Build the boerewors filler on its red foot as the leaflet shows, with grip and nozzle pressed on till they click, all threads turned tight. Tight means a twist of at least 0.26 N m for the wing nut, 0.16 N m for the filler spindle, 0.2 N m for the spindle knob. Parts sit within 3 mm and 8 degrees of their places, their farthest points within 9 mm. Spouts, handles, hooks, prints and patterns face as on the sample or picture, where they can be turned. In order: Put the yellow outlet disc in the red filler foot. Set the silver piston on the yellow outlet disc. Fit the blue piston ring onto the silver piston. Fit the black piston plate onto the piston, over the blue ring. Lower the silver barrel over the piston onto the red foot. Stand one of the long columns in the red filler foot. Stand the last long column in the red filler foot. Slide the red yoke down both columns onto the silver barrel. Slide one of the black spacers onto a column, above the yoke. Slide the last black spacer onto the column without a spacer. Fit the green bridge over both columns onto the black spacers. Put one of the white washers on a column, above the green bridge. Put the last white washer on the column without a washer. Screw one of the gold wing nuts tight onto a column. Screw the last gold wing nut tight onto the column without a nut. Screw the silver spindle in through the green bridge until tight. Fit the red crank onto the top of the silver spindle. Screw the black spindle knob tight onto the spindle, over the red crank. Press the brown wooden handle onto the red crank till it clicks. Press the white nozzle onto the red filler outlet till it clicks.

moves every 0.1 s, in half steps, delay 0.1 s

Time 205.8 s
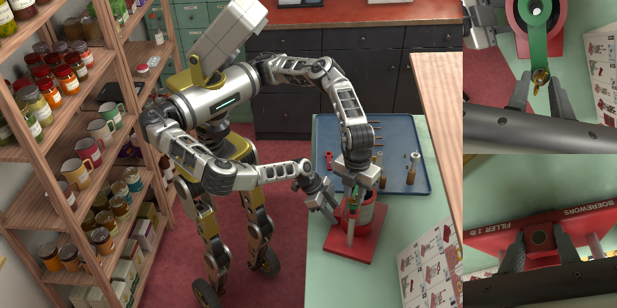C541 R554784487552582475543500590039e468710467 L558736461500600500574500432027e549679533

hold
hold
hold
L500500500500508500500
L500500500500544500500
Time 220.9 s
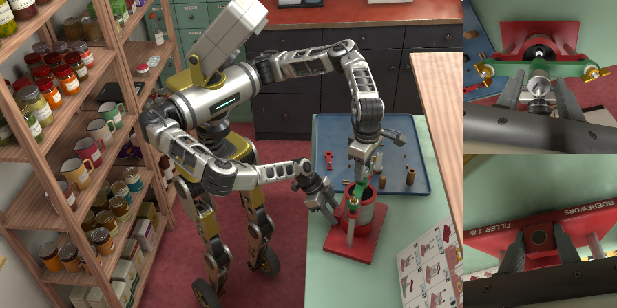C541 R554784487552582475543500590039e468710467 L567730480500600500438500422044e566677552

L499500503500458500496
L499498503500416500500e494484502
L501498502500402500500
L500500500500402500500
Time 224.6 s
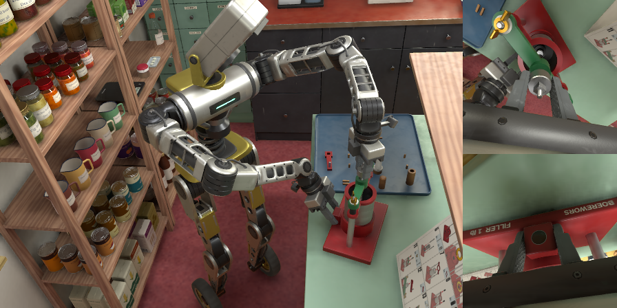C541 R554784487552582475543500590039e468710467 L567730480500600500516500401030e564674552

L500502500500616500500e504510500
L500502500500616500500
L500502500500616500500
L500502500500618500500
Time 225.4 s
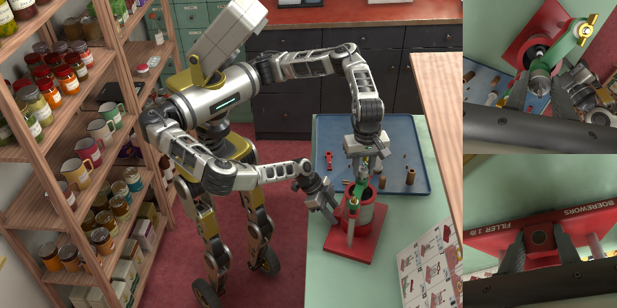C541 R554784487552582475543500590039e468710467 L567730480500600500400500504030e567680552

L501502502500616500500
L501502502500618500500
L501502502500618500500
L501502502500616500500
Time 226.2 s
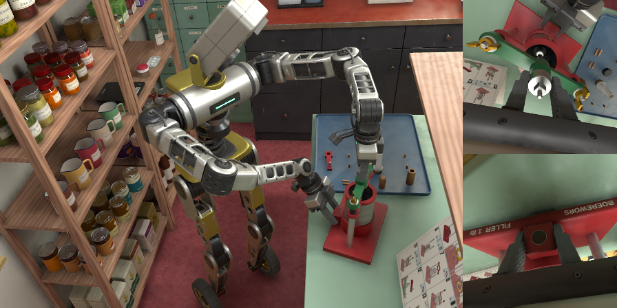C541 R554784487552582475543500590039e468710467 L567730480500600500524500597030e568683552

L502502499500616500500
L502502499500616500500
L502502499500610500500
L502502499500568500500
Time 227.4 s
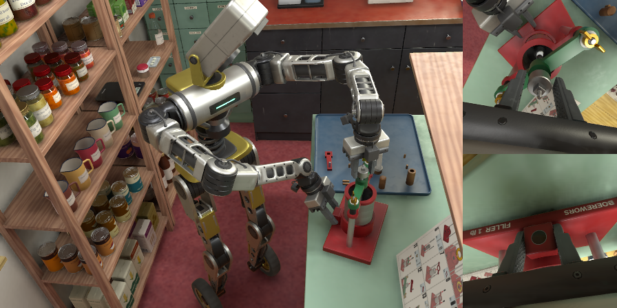C541 R554784487552582475543500590039e468710467 L567731480500600500597500525040e569686552

L500500500500450500500e497490499
L500500500500408500500
L500500500500388500500
L500500500500384500500
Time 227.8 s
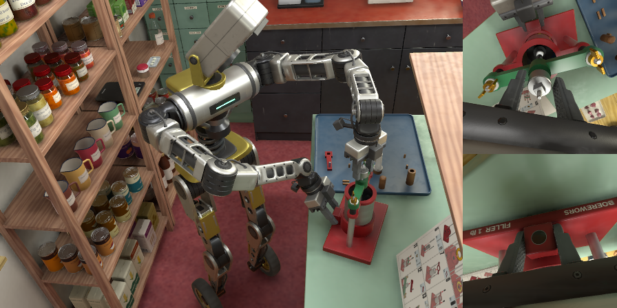C541 R554784487552582475543500590039e468710467 L567731480500600500575500566040e568685552

L500498500500384500500
L500500500500382500500
L500500500500382500500e498490501
L500500500500384500500
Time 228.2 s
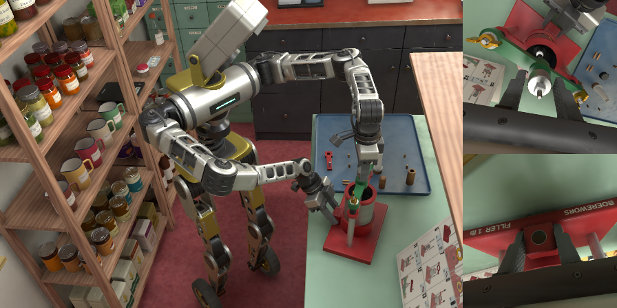C541 R554784487552582475543500590039e468710467 L567731480500600500496500600040e568684552

L500500500500384500500
L500500500500384500500
L500500500500384500500e496486502
L500500500500382500500
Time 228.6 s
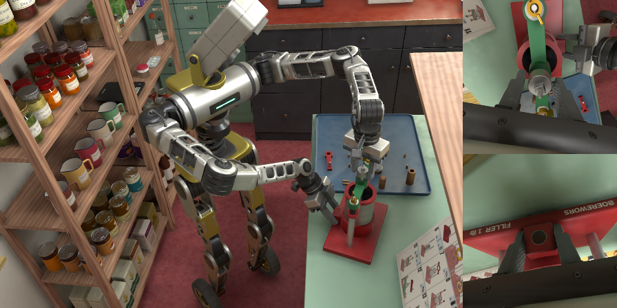C541 R554784487552582475544500590039e468710467 L567731480500600500420500560040e568682552

L500500500499382498500
L499500498499384498500
L500500500500384500500
L500500500500384500500
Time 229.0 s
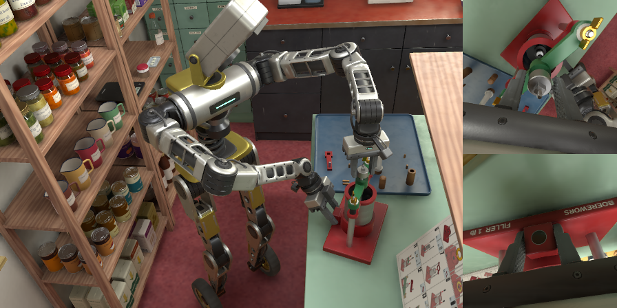C541 R554784487552582475544500590039e468710467 L567731480500600500403500476040e567679552

L500500500500384500500e492482501
L500500500500384500500
L500500500500382500500
L500500500500382500500
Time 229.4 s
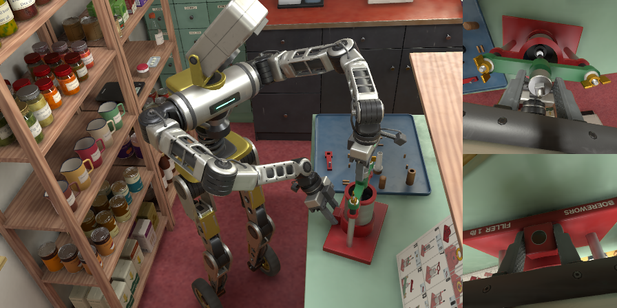C541 R554784487552582475544500590039e468710467 L567731480500600500457500410040e565676552

L500500500500384500500
L500500500500384500500
L500500500500384500500
L500500500500384500500
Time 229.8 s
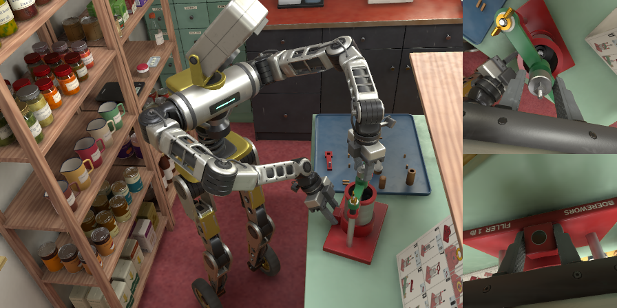C541 R554784487552582475544500590039e468710467 L567731480500600500543500410040e564674552

L500500500500384500500e488482498
L500500500500388500500
L500500500500418500500
L500500500500452500479
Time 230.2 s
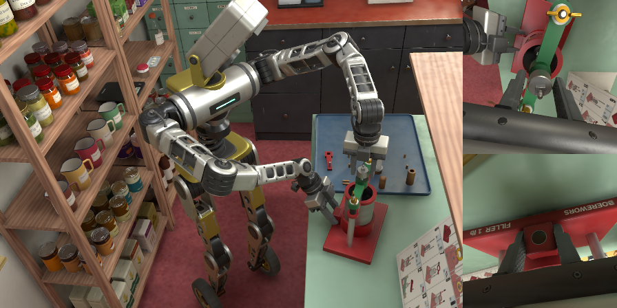C541 R554784487552582475544500590039e468710467 L567731480500600500596500472040e562671552

L500500500500478500500
hold
hold
L500500500500508500500
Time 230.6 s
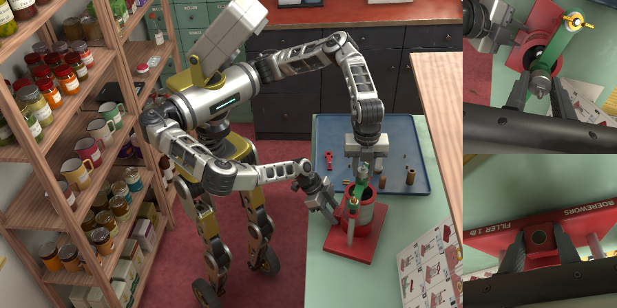C541 R554784487552582475544500590039e468710467 L567731480500600500599500487030e562670552

L500500500500548500500
L500500500500590500500
L500500500500610500500
L500500500500612500500
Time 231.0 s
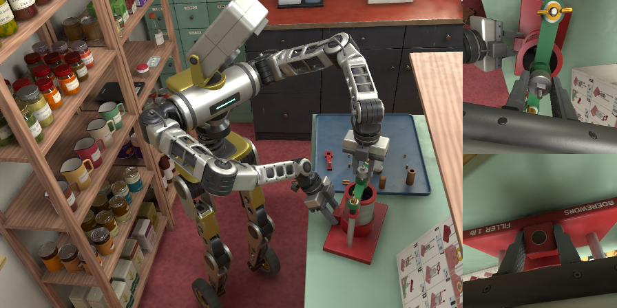C541 R554784487552582475544500590039e468710467 L567731480500600500583500444030e563672552

L500500500500612500500
L500500500500614500500
L500500500500614500500
L500500500500614500500e504506500
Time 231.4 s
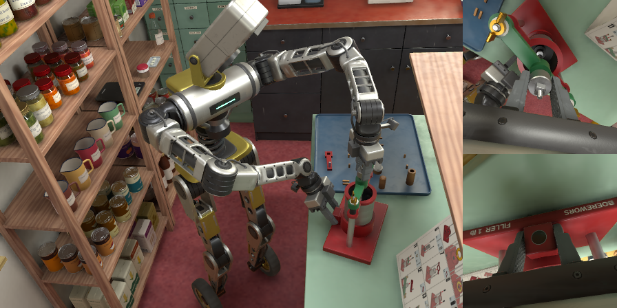C541 R554784487552582475544500590039e468710467 L567731480500600500511500401030e565675552

L500500500500614500500
L500500500500614500500
L500500500500612500500
L500500500500612500500
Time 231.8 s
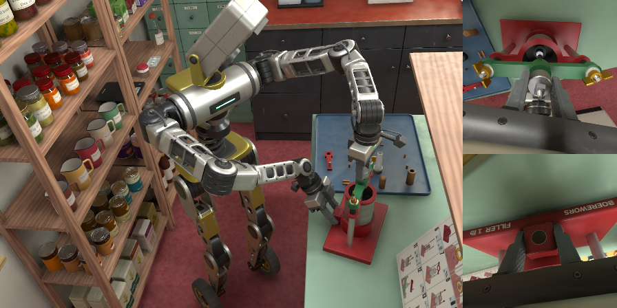C541 R554784487552582475544500590039e468710467 L567731480500600500432500427030e566677552

L500500500500614500500
L500500500500614500500
L500500500500614500500
L500500500500614500500e501504502
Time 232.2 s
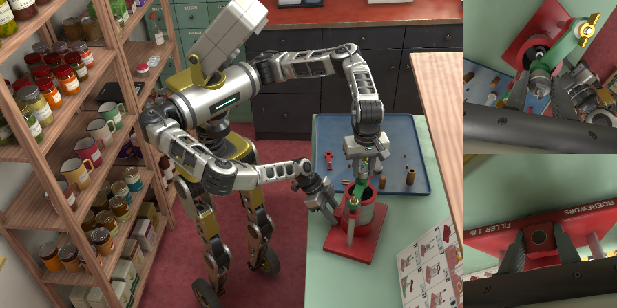C541 R554784487552582475544500590039e468710467 L567731480500600500400500504030e567680552

L500500500500614500500
L500500500500614500500
L500500500500612500500
L500500500500612500500
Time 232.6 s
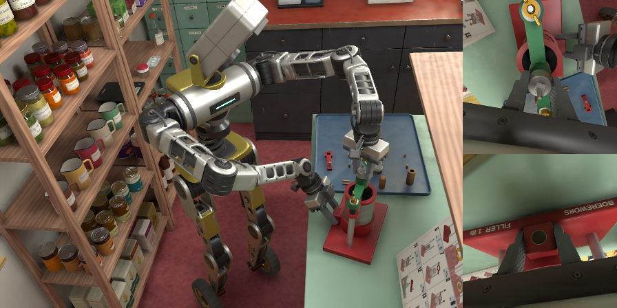C541 R554784487552582475544500590039e468710467 L567731480500600500438500579030e568682552

L500500500500614500500
L500500500500614500500
L500500500500614500500
L500500500500614500500e500500500
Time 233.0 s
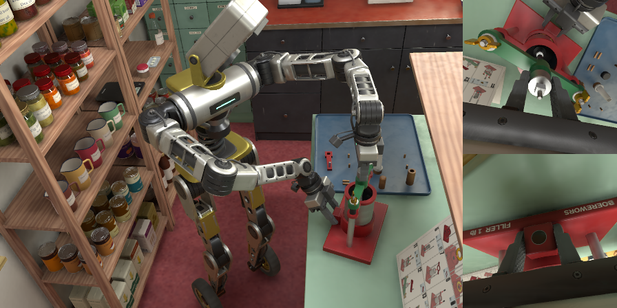C541 R554784487552582475544500590039e468710467 L567732480500600500519500598030e568684552

L500500500500614500500
L500500500500614500500
L500500500500614500500
L500500500500606500500
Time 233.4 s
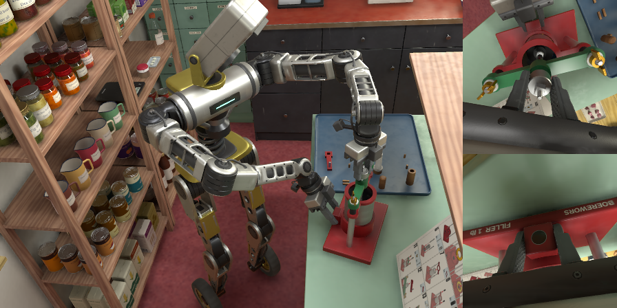C541 R554784487552582475544500590039e468710467 L567732480500600500587500549030e568685552

L500498500500566500500
hold
hold
hold
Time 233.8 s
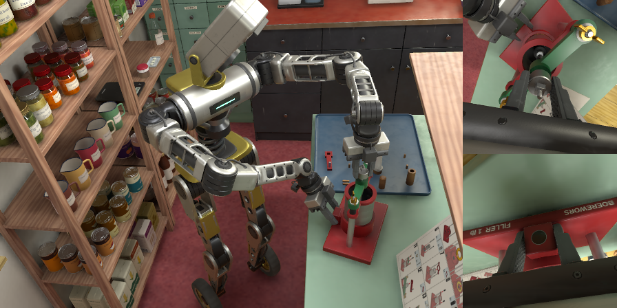C541 R554784487552582475544500590039e468710467 L567732480500600500599500511030e569687552

hold
hold
hold
L500496500
hold
hold
L500496500500500500510
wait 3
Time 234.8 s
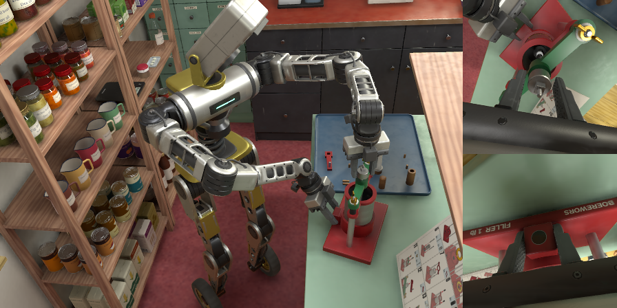C541 R554784487552582475544500590039e468710467 L567731480500600500599500511040e569686552

L500502500500474500500
L500502500500426500500
L500500500500394500500
L500500500500386500500e498488505
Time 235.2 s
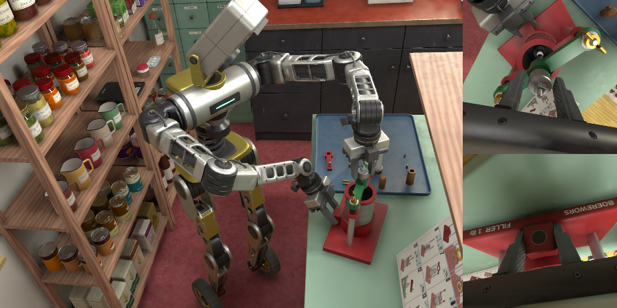C541 R554784487552582475544500590039e468710467 L567731480500600500593500536040e569686552

L500500500500384500500
L500500500500384500500
L500500500500384500500
L500500500500382500500
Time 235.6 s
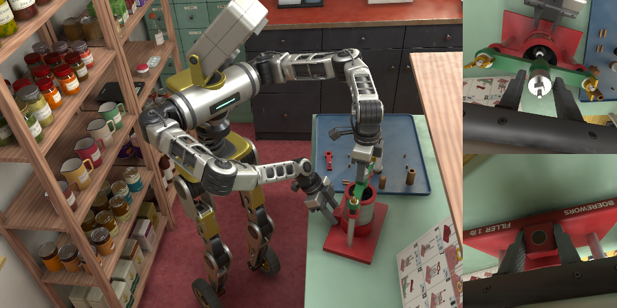C541 R554784487552582475544500590039e468710467 L567731480500600500532500595040e568684552

L500500500500382500500
L500500500498384501500e499488503
L500500500498384501500
L500500500500384500500
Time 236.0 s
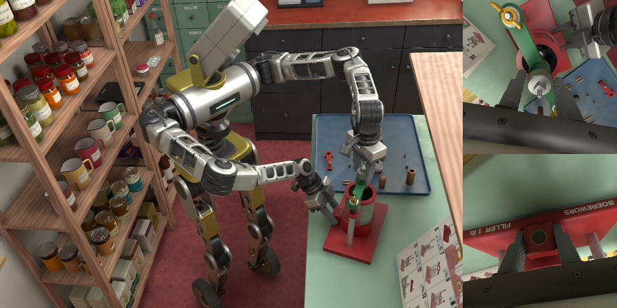C541 R554784487552582475544500590039e468710467 L567731480500600500447500585040e568683552

L500500500500384500500
L500500500500382500500
L500500500500382500500e496488500
L500500500500384500500
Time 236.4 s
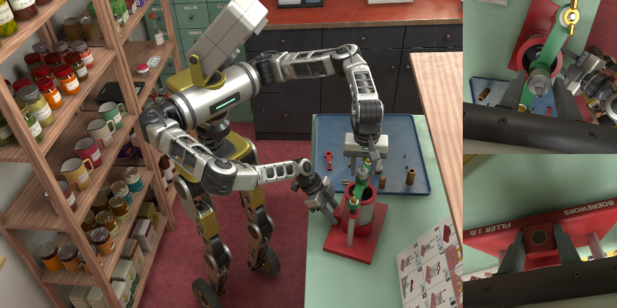C541 R554784487552582475544500590039e468710467 L567731480500600500401500512040e567681553

L500500500500384500500
L500500500500384500500
L500500500500384500500e493484499
L500500500500384500500
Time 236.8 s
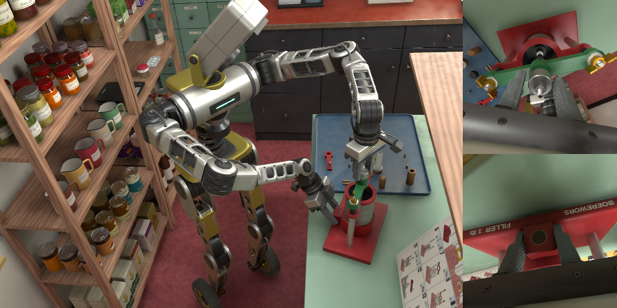C541 R554784487552582475544500590039e468710467 L567731480500600500428500431040e567679553

L500500500500382500500
L500500500500382500500
L500500500500384500500
L500498500500384500500
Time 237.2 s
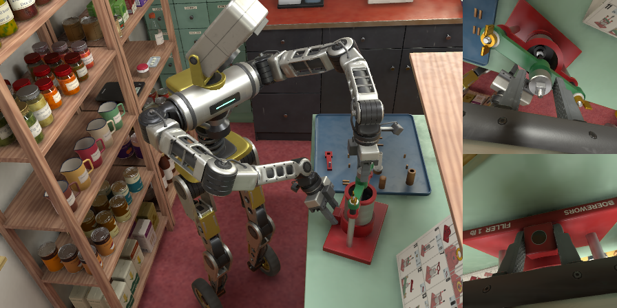C541 R554784487552582475544500590039e468710467 L567731480500600500509500400040e565675553

L500500500500384500500e490482498
L500500500500384500500
L500500500500402500500
L500500500501434502500
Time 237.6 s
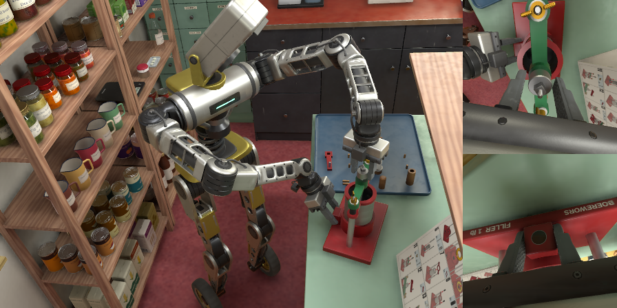C541 R554784487552582475544500590039e468710467 L567731480500600500583500443040e563672552

L500500500500466500479
L500500500500488500500
hold
L500500500500500500500
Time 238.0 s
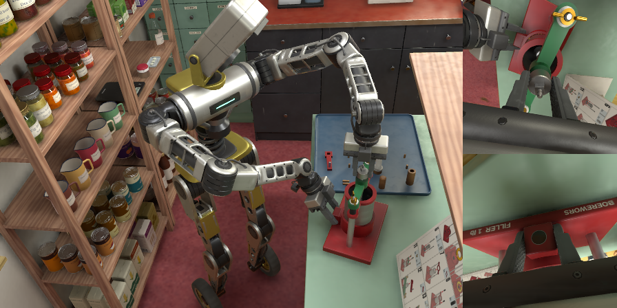C541 R554784487552582475544500590039e468710467 L567731480500600500596500473029e563671552

L500500500500526500500
L500500500500570500500
L500500500500600500500
L500500500500610500500
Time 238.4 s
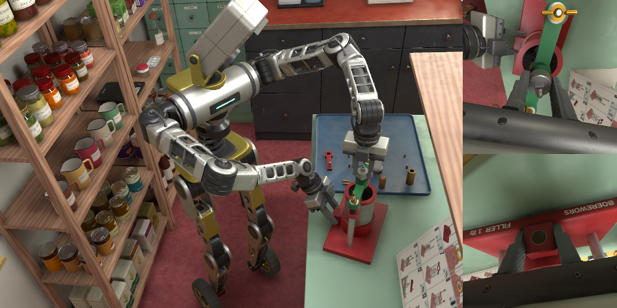C541 R554784487552582475544500590039e468710467 L567731480500600500587500450029e563672552

L500500500500610500500
L500500500500610500500
L500500500500612500500e504508500
L500500500500612500500
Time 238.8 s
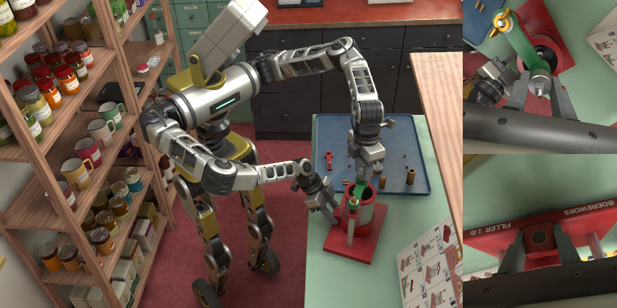C541 R554784487552582475544500590039e468710467 L567731480500600500521500402029e565676552

L498500501500610500500
L498500501500610500500
L498500501500612500500
L499500503500612500500
